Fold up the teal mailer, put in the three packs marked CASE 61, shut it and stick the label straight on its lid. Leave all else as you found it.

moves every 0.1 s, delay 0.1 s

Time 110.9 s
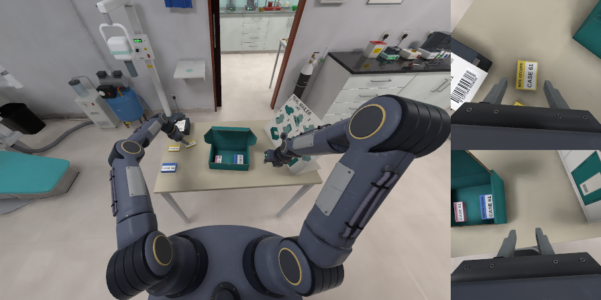C552 R558665355489593534599514495036e571545292 L437686413540589522548500412069e414609325 E500552

L514528504
L515529504
L510519503500499500500
L505510501
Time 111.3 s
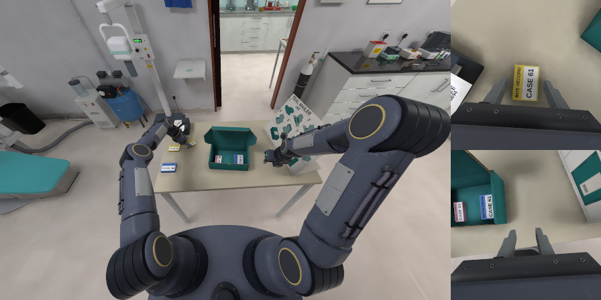C552 R558665355489593534599514495036e571545291 L442696414540589522548500412069e418616327 E500552

hold
hold
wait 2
L500499499500500500477
hold
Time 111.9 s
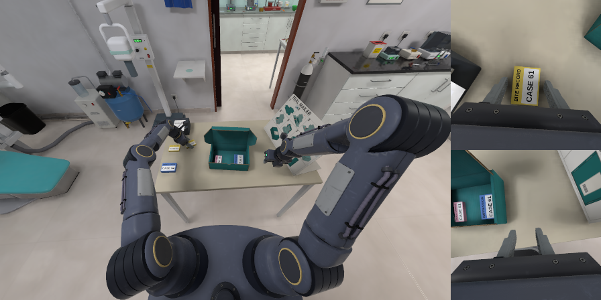C552 R558665355489593534599514495036e571545292 L442698415540589522549500413069e420619328 E500552

hold
hold
hold
hold
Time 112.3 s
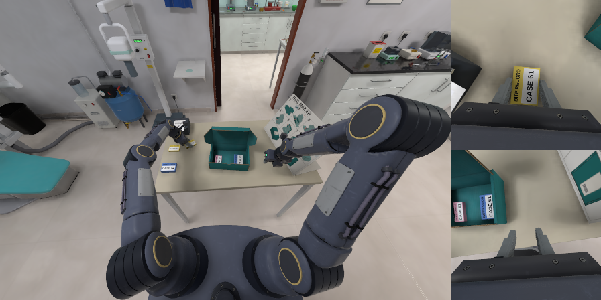C552 R558665355489593534599514495036e571545292 L442698415540589522549500413049e420619328 E500552

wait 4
L500499498
hold
hold
hold
L500476498
L501454497
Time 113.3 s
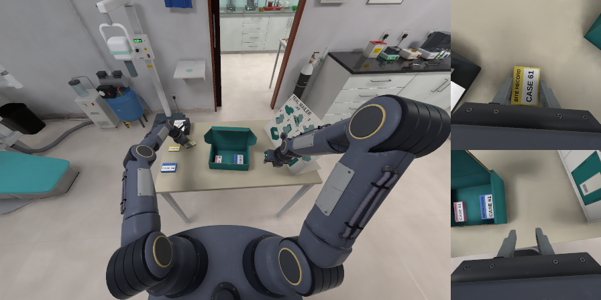C552 R558665355489593534599514495036e571545292 L442698415540589522549500413049e420619328 E500552

L502448488501496500500
L504454477500492500500
L504468467500488500500
L507481460500485500500
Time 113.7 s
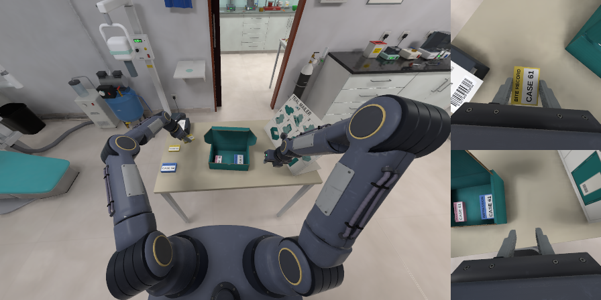C552 R558665355489593534599514495036e571545292 L443678410538589525554500416049e412598322 E500552

L508490454499483500500e490453473
L511490447499480500500
L514490443499478500500
L528492451499477500500
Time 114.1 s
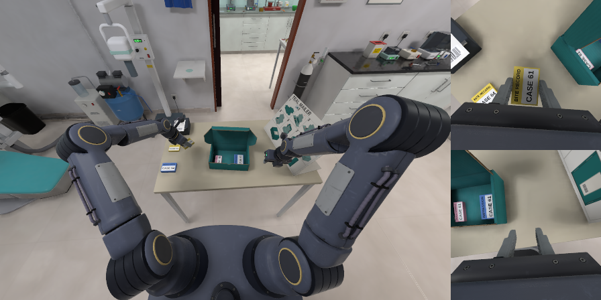C552 R558665355489593534599514495036e571545292 L446672391530589534574501433049e408575310 E500552

L543495466500477499500
L554498486500481499500
L558500501499484500500
L560502508499486500500
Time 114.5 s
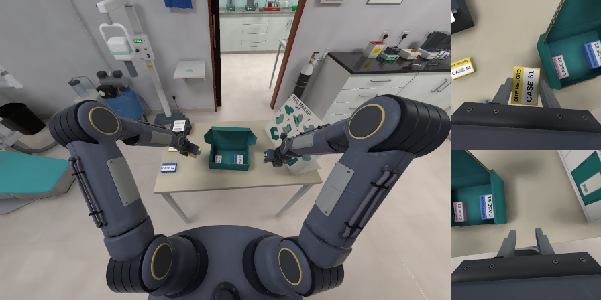C552 R558665355489593534599514495036e571545292 L462669377519589542592500460049e432556307 E500552

L559503509500487500500e576504505
L555505508500488500500e569510502
L551508507500488500500e563515499
L547510506500489500500e556519497
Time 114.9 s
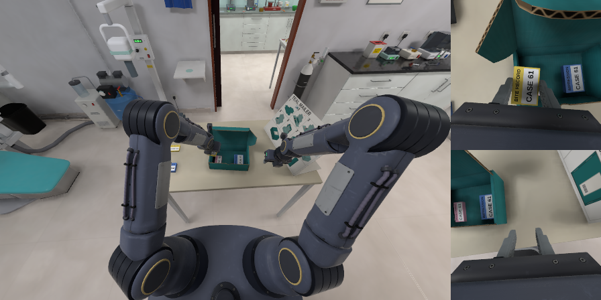C552 R558666355489593535599514495036e570545292 L487672381510589544598500480049e465558309 E500552

L545510505500490500500e550521496
L528506503501494500500e530515497
L509502500
L500500499500500500500
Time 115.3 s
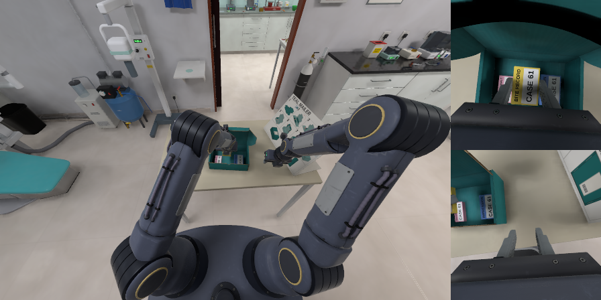C552 R558666355489593534599514495036e570545292 L504675383503589545600500493049e485565307 E500552

L499499499
hold
L499499499
hold
L498499499
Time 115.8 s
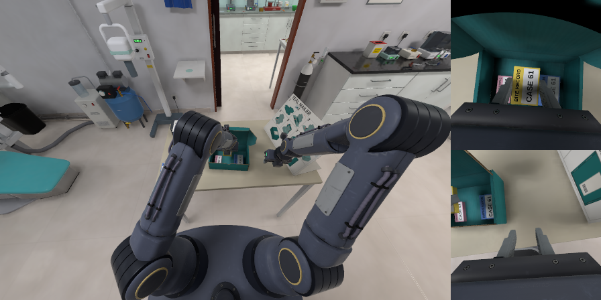C552 R558665355489593534599514495036e570545292 L505676383503589545600500493049e485565307 E500552

L497499500
L498499500
hold
hold
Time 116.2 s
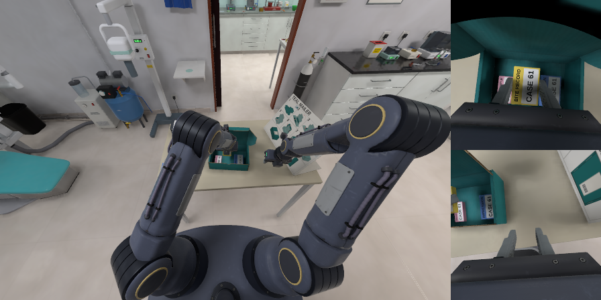C552 R558665355489593534599514495036e570545292 L504675384503589545600500493049e485565307 E500552

L500515505
L500532511500501500500
L500540514
L500538513
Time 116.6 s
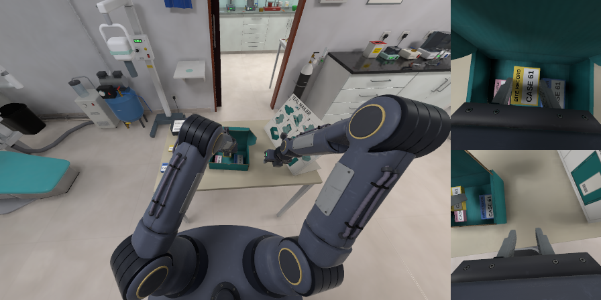C552 R558665355489593534599514495036e570545292 L504684387503589545600500493049e486570311 E500552

L500529509
L499520504
L499509500
L499502499
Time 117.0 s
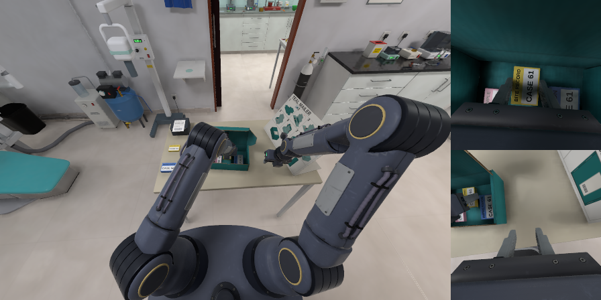C552 R558665355489593534599514495036e570545292 L505696390503589545600500492049e488582317 E500552

hold
hold
L499499499500500500509
hold
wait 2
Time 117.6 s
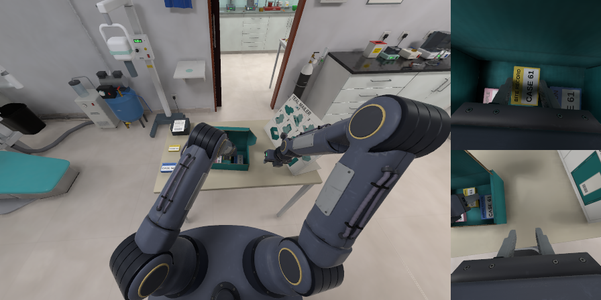C552 R558665355489593534599514495036e570545292 L505696390503589545600500492052e488583317 E500552

hold
hold
L499496499
L499477495
L499456491
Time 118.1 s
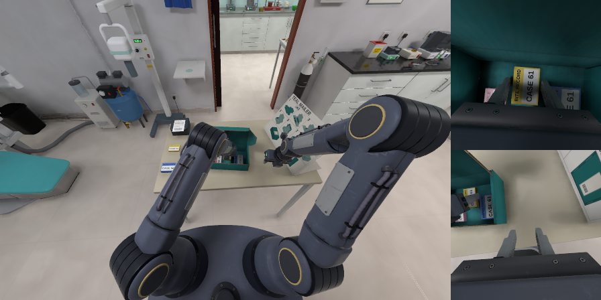C552 R558665355489593534599514495036e570545292 L504695390503589545600500493058e488582317 E500552

L498444483
L498446479
L499467485500500500500
hold
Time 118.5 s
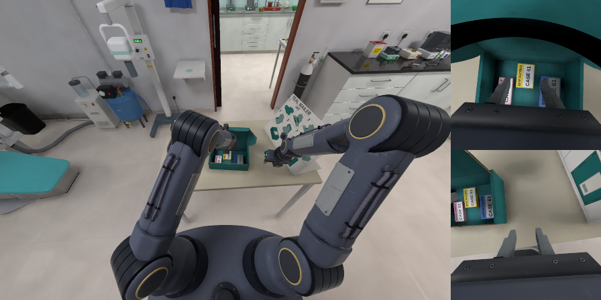C552 R558665355489593534599514495036e570545292 L504673384503589546600500492058e484565308 E500552

L499500499
hold
R499498500501498499540 L496498498501502500528
R498496509504489495540 L478493495504512503500
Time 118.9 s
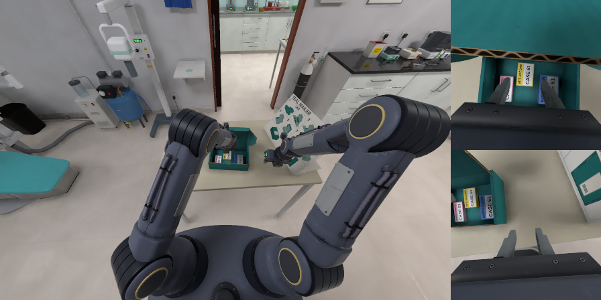C552 R558665355489593534599514495036e570545292 L504672383503589545600500492058e484563306 E500552

R497493518508478490540 L460488490508523506500
R497492522510472487540 L450486488510529506500
R497492523510472487540 L451486487510530506500
R497492524509473486535 L451486486510530507500
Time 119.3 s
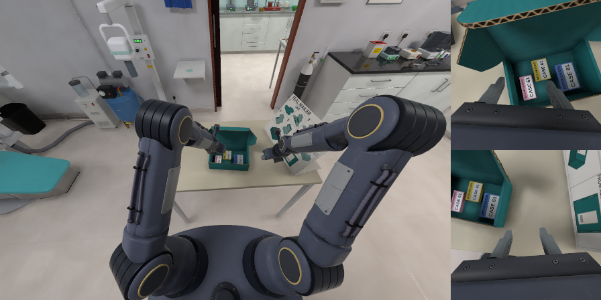C552 R557663363490590541596498528059e571546293 L487667380514584553591510460085e470555305 E500552

R497492523509474486500 L454486486510529507500
R498492519508477488500 L462488492509525507500
R499494516507480489500 L470490497507522508500
R499494516507481489500 L477491501506520509500
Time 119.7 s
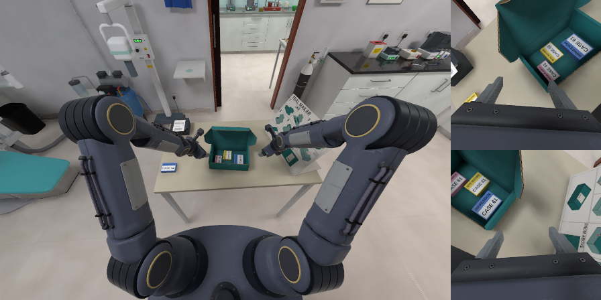C552 R557660373490587549577475559087e572548295 L470662375527578556566527430086e441551302 E500552

R498493519508479486500 L481490512508521514500
R498492522509476484500 L487489523510522518500e459521502
R498492522509476483500 L495491531510521520500e477521510
R499492523510476482500 L498490535511520522500e491518514
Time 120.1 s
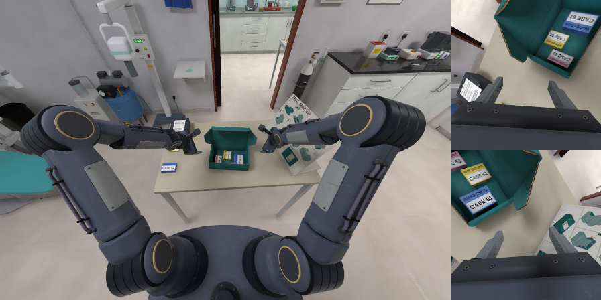C552 R556657382491583556546454576087e572550298 L463658382527578556532548418086e418557301 E500552

R499491523510476482500 L501490536511520523500
R498492524508477482500 L502490536510519521500
R494493531507481484500 L507491540508515517500
R492495533505487489500 L509494538506510512500
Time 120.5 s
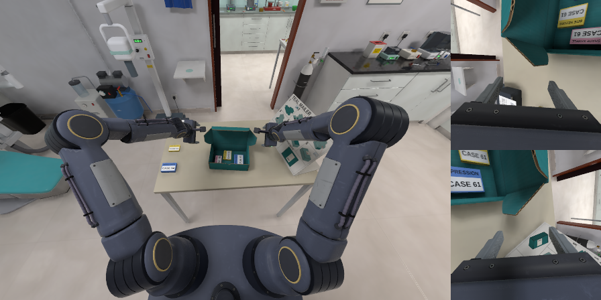C552 R555654393492577563503437578087e570552301 L463654399520577561490564423086e416564307 E500552

R495497521503494495500 L507497523
L504498506
L501497498501500500500
hold
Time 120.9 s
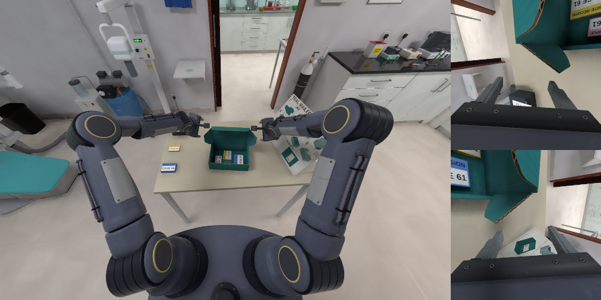C552 R553653400492575565492434575087e569556305 L466653407518576563481565427086e419569312 E500552

R496499499500500500500 L502500499
R485500500500499500500 L512500496
R476500498 L520499492501499500500
R477499494502500500500 L520499489502499500500
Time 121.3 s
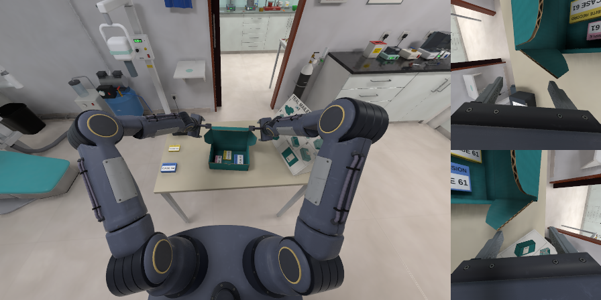C552 R549654401491575565491434575087e567555306 L469653406518575563481566427086e421569312 E500552

R481499490504500500500 L517499487503500500500
R480499488504500500500 L517499486503500500500
R478499489503500500500 L520499486503500500500
R479499492502500499500 L520500489503500499500
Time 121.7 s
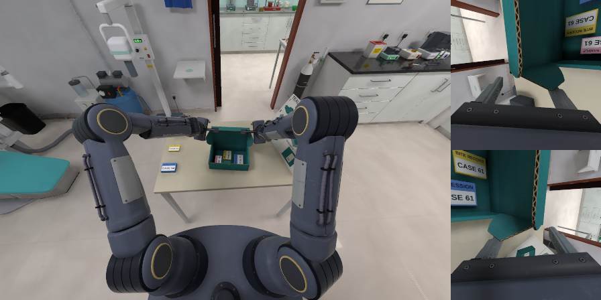C552 R540653397491572568491431572087e550552305 L477653401517573567481569430086e429563312 E500552

R483501493503499500500 L516502491503500499500
R489507488504496502500 L509508487503504497500
R495513482506493504500 L503514480505508496500
R497513480510491505500 L500515479509509495500e445537504
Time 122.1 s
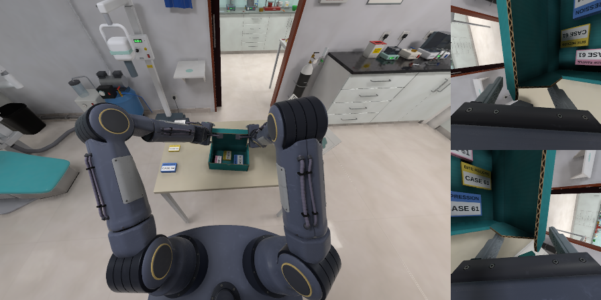C552 R534656393488569572489427568086e536552303 L482656396522569569480573434086e430563312 E500552

R497511481513490504500 L500511481512510494500e435553502
R497510482514489503500 L500512482513511494500e438565499
R498511484514489503500 L502513483514511495500e437585492
R499513485514490502500 L503514483513510496500e439613482
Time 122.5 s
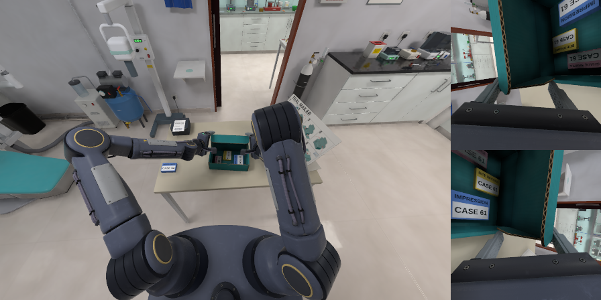C552 R533660385473553580484415551087e529558307 L483661388538553575477585452086e406583313 E500552

R498512487513491502500 L500513487512509497500e452625468
R498510488511492502500 L498511490511508498500e474614462
R499507492507495501500 L498507494508505498500e491572472
R500503497 Le499526489
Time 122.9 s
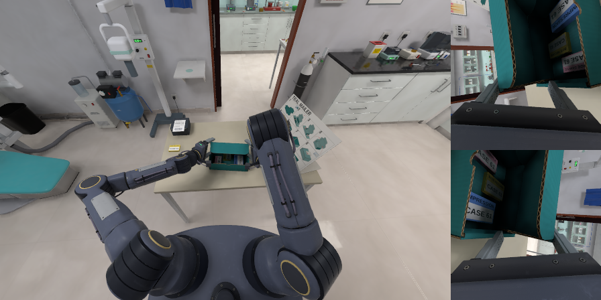C552 R532665379462538584480408533087e529570316 L483665383550539578477592469086e386630301 E500552

hold
R501500499500499501500
hold
L501500499
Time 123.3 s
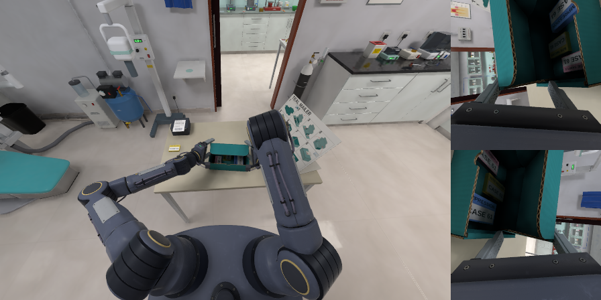C552 R532666379460537584480407531087e529572318 L482666383551537578477593471086e385637298 E500552

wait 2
L502500499
L503500499
L503500499
hold
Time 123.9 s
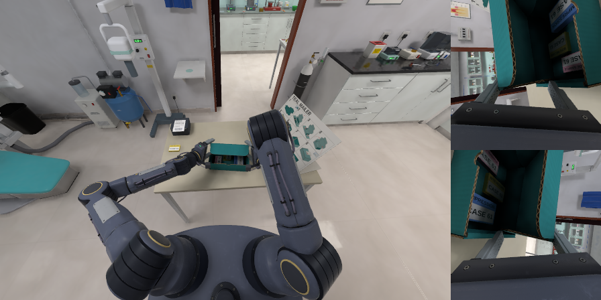C552 R532666379460537584480407532087e529572318 L483666383551537578477593471086e386637298 E500552

hold
L489485497494497502484e494477501
L479470495487495503500e490443503
L485461494481492504500
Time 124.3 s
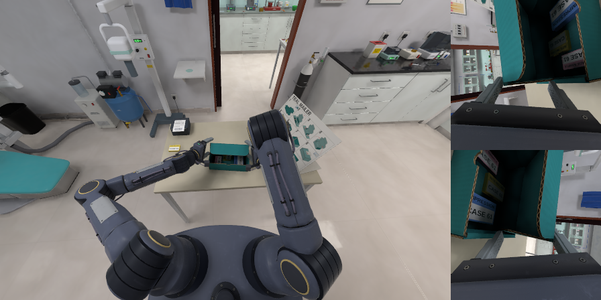C552 R532666379460537584480407532087e529572317 L479662382548543577476590464086e385634298 E500552

L496461494478490504500
R501500499 L508463493475489505500e530411518
L521471492471488505500e544431525
L537481489468486505500e556460536
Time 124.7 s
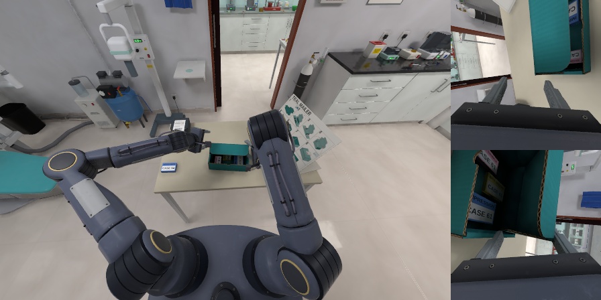C552 R532666379460537584480407532087e529572318 L479646380533570564479571433070e389596304 E500552

L551494486466486506500e568485545
L561504485469488505500e574500545
L564510488479492504500e572507537
R504499499498501500500 L557515492489495503500e560511526
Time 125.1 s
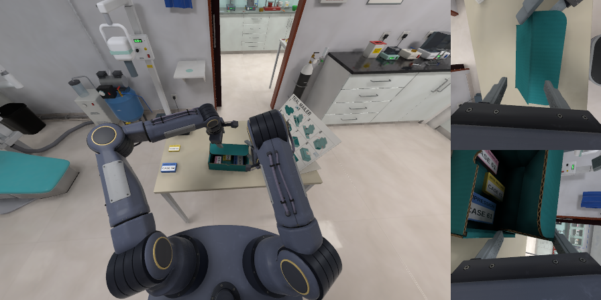C552 R532666379460537584480407532087e529572317 L501645375518594530490532406070e416586320 E500552

R513496498492502501500 L541520496496498501500
R518498499484503502500e514479490 L525519498
R512507499473505504500e516476486 L510510499
R504513500468507504500 L502503499
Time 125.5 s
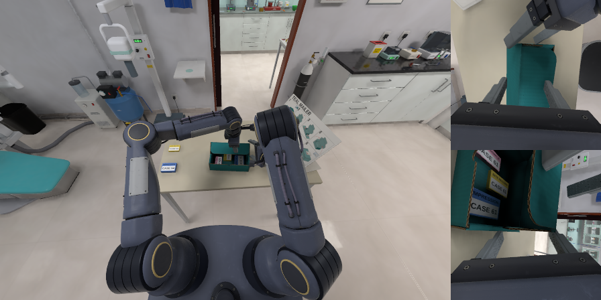C552 R537666379462550578484414548087e532566315 L516653374515596524492526404070e435591328 E500552

R502513499470507503500
R502511499474505502500e520493498
R502510499476505502500e510500502
R501510499476505503500e494509507
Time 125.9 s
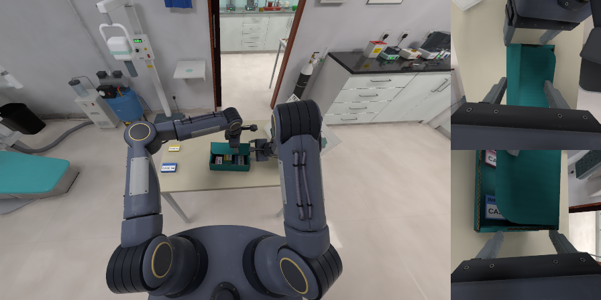C552 R538672379465577553493442581087e541559311 L516653374515596525492526404070e435591329 E500552

R500510498476505503500e477518511
R500510497474506503500e473526514
R500511496470507503500e480535520
R500513496468507503500
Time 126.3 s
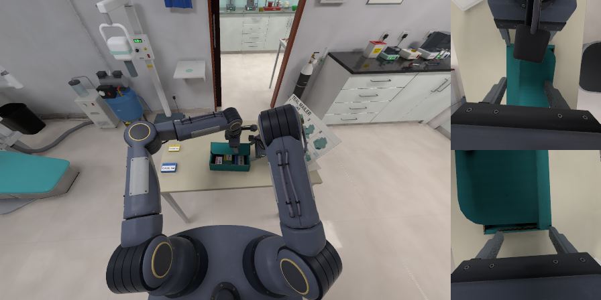C552 R538676379464590524503475597087e535566315 L517653374516596525492526404070e436591329 E500552

R499515496479505502500
R497516497 L500502499499500500500
R497513499 L500510497498500500500
R498515499 L500521497497500500500
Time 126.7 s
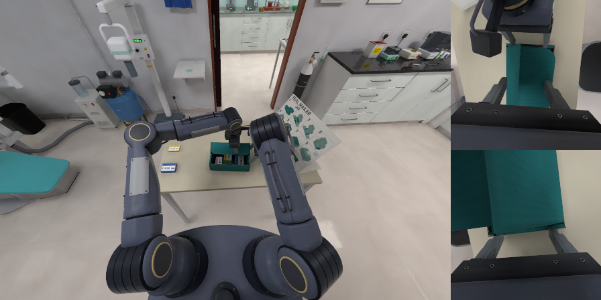C552 R538681379462593502508501600086e532578322 L517653374516596524492525404070e436592329 E500552

R498515499 L500527500497500500500
L500528502497500500500
L500527503e502517504
L500522503e501515503
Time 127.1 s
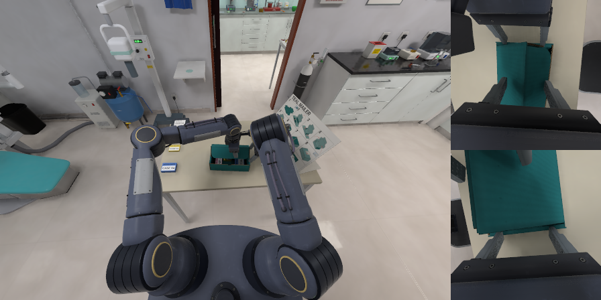C552 R538681380461592502508501600086e533579324 L517665374516597519492521402070e437597331 E500552

L499513502e501509502
hold
hold
hold
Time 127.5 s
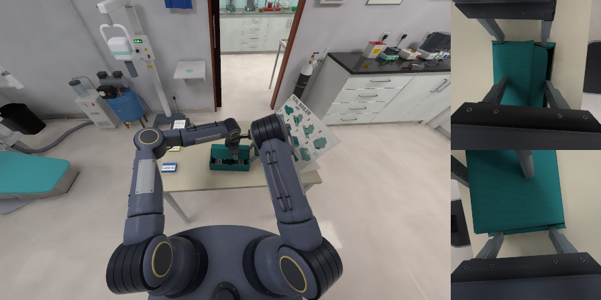C552 R538681380461592502508501600086e533579324 L517669375516597519492521403070e437601332 E500552

L502500501500499500504
L504501501500498500500
L505507501503498500500
L503514501506499500500
R498515499 L501516500506500500500
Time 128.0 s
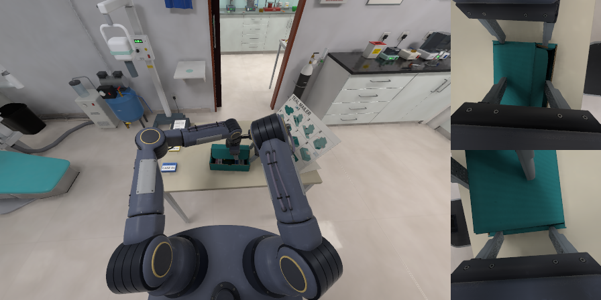C552 R538681380461592502508501600086e533579324 L518670375515597521494523403075e438601332 E500552

L500515495504500500497
L499511484497500500500
L499507475490500500508e494507500
L499506475485500500500
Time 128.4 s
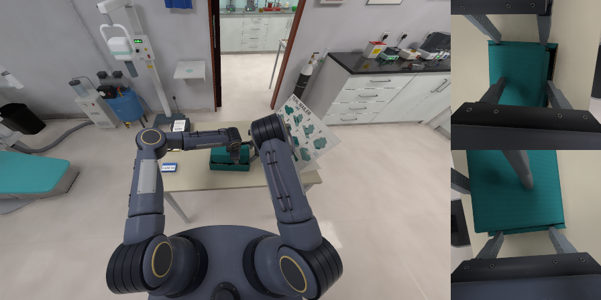C552 R538681379461592502508501600086e533579323 L518676373515595526494528404076e437601332 E500552

L499508481484500501500
L500512487485500501500
L500514491489500500500
L500510495494500500500
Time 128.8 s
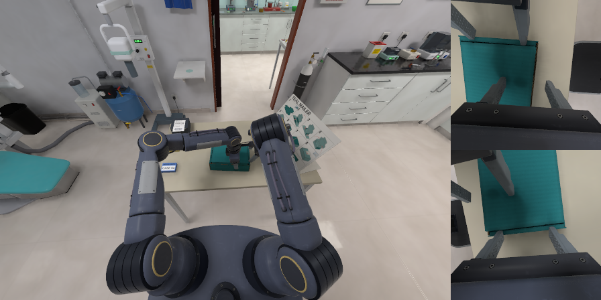C552 R538681379461592502508501600086e533579324 L517680365514599507494507400074e438606333 E500552

hold
L500503498
hold
hold
R498512499 L477495513505502497486e474499495
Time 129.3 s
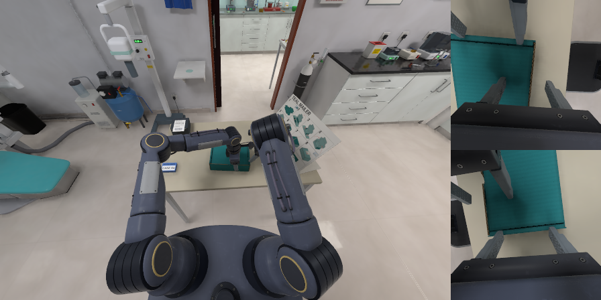C552 R538681380461592502508501600086e533579324 L517682365514599503495504400074e439608333 E500552

R498510499 L454487527511503493500e447494487
L443481534515502491500e439492481
L445480533516503491500e441495476
L446480533516503492500e447499474
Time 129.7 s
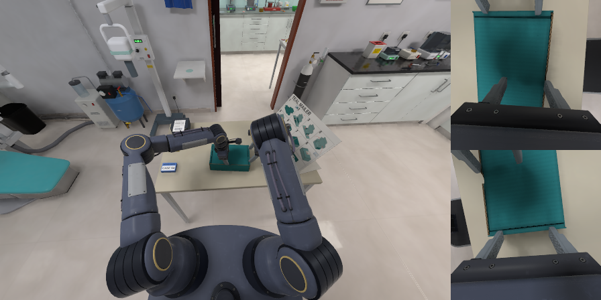C552 R538681379461592502508501600086e533579323 L502677374523596516492518402063e421606328 E500552

L445480534516503492500e450503471
L447481533516503492500e457506471
L445482533516502492500e460514470
L444486533516503491500
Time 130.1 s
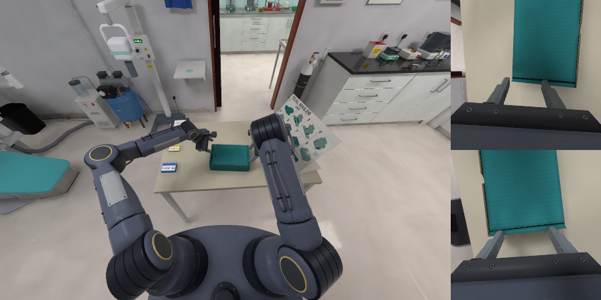C552 R538681379462592502508501600086e533579323 L478669388536586536492542409060e399607316 E500552

L444493532517503491500
L444499531517503491500e476541472
L444502530517503491500e485552476
L444504530517503492500e495554481
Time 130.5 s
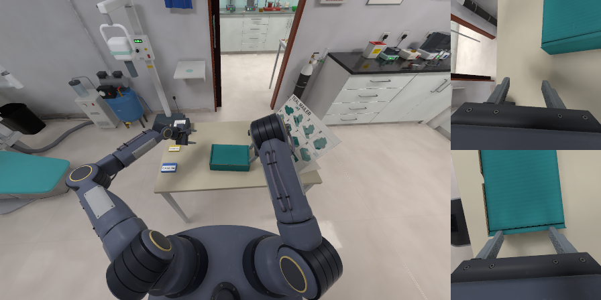C552 R538681379462592502508501600086e533579323 L454665403548569554495563423060e386620304 E500552

L443505531518503492500e506553490
L450508531516502493500e517545504
L461510529512502494500
L480507518507501497500
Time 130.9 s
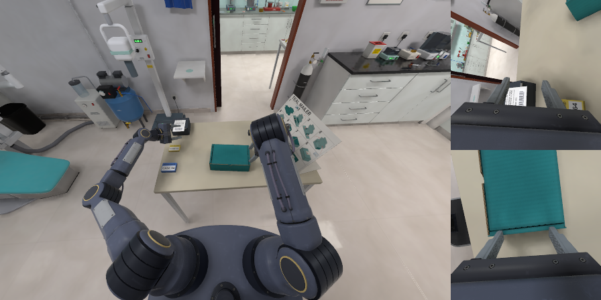C552 R538681379462592502508501600086e533579323 L429668416558547566502580441060e388642300 E500552

hold
L501499500501500501500
hold
hold
